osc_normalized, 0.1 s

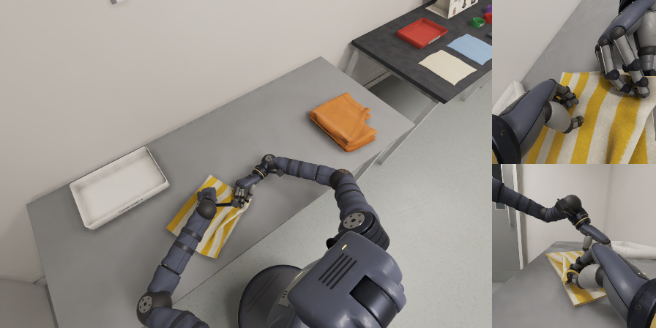R 461 -136 833, -37 71 -59, 44 70 56, 0, tips 14 37 126, 21 52 126, 4 53 127, -13 49 122, -28 50 109. L 558 -56 820, 1 0 -100, -80 60 -1, 26, tips 15 -26 125, 21 -67 126, 4 -67 125, -13 -67 122, -28 -69 109. Base. Camera 177 139 1817, 36 -37 -86, -72 -69 0

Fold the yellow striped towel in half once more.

[0.000, 0.000, 0.000, 0.000, 0.000, 0.000, 1.00, 0.000, 0.000, 0.000, 0.000, 0.000, 0.000, 0.000, 0.000, 0.000, 0.000, 0.000, 0.000, 0.000, 0.000, 0.000, 0.000, 0.000, 0.000, 0.000, 0.000, 0.000, 0.44, 0.000, 0.000, 0.000, 0.000, 0.000, 0.000, 0.000, 0.000, 0.000, 0.000, 0.000, 0.000, 0.000, 0.000, 0.000, 0.000, 0.000, 0.000]
